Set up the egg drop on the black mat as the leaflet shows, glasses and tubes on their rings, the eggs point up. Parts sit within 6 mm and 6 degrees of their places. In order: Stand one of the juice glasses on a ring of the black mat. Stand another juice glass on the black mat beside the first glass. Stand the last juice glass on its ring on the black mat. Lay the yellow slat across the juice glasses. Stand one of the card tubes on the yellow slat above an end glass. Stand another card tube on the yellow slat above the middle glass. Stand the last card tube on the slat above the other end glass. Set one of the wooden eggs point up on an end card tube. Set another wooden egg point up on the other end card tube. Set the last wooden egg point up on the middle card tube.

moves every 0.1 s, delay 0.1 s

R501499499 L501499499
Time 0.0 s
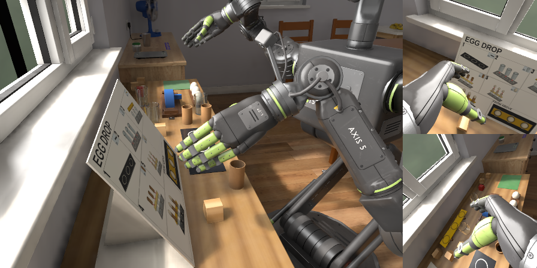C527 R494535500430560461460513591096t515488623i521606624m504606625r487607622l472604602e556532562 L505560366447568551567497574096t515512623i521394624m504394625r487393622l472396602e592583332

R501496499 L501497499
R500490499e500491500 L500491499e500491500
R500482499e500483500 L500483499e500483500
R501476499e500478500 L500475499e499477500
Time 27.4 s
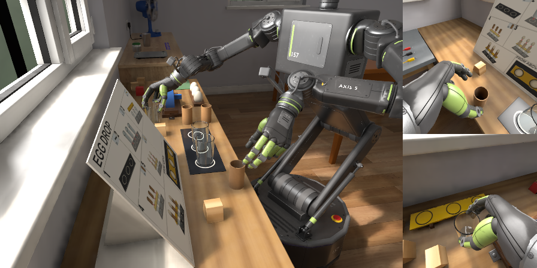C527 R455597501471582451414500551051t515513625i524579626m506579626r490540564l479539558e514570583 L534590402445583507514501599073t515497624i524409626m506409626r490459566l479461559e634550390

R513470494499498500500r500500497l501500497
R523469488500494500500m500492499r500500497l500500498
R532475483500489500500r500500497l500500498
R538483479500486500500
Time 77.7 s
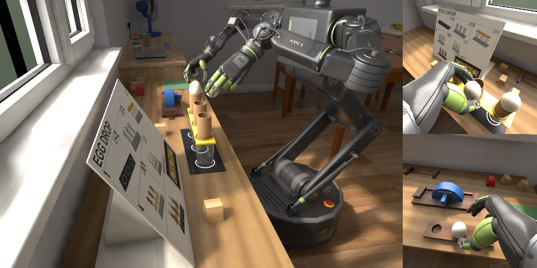C527 R496595580500584446400501502061t515509625i523584626m506584626r490540566l479539559e560535669 L511564452447582521537500593038t515480624i524427625m506427625r490459559l478459553e608542423

L489491449500491500500
L489496451499493500500e504495498
L492503465499496500500e504496498
L495508480
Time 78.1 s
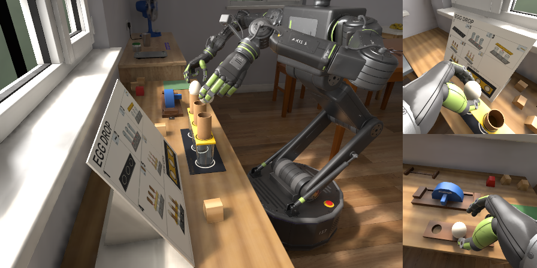C527 R496595580500584446400501502061t515509625i523584626m506584626r490540566l479539559e560535669 L507563432446583516528500596038t515480624i524427625m506427625r490459559l478459553e610540422

L498510491
L501510497
L501506500500499501500
L501501500
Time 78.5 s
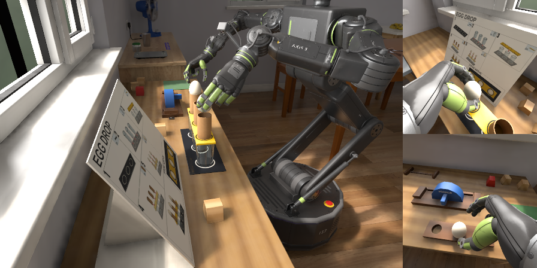C527 R496595580500584446400501502061t515509625i523584626m506584626r490540566l479539559e560535669 L506567429446583515527500596038t515480624i524427625m506427625r490459559l478459553e611542422

hold
hold
R501509496500500501500 L502502501500500499500
R502519492 L502506501500500497500
R502523489 L502508501
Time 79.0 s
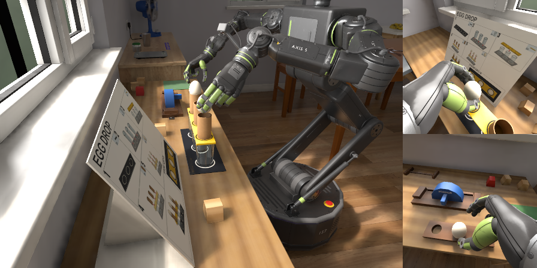C527 R496596580499584446400500502061t515509625i523584626m506584626r490540566l479539559e559536669 L506567430446583515527500596038t515480624i524427625m506427625r490459559l478459553e611542422

R500522489 L501507500
R500517492 L501505500
R501510495 L501503500
R501504497 L501501500
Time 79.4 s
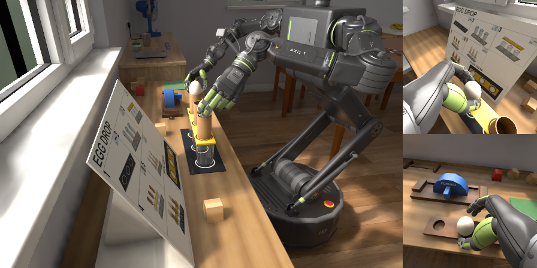C527 R496606575499584446400500502061t515509625i523584626m506584626r490540566l479539559e557546666 L506571430447584515527500596038t515480624i524427625m506427625r490459559l478459553e610543422

L501500500
L501500500
hold
hold
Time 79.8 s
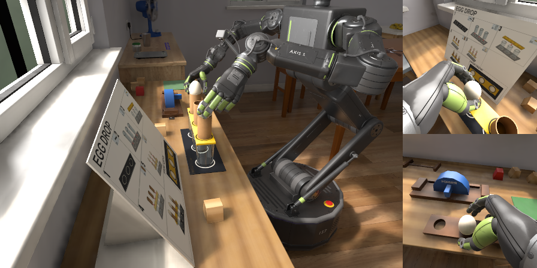C527 R496607575499584446400500502061t515509625i523584626m506584626r490540566l479539559e556547665 L506572430447584515527500596038t515480624i524427625m506427625r490459559l478459553e610544422

hold
hold
L501500500
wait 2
R501499500t500511500i500489500m500488500 L501501500t500497500i500501500m500502500
R501500500 Lt499500500i500501500m500501500
Rt500511500i500489500m500488500 Lt500502500i500498500m500498500
R501500500t500509500i500493500 L501499500t500504500i500496500m500495500
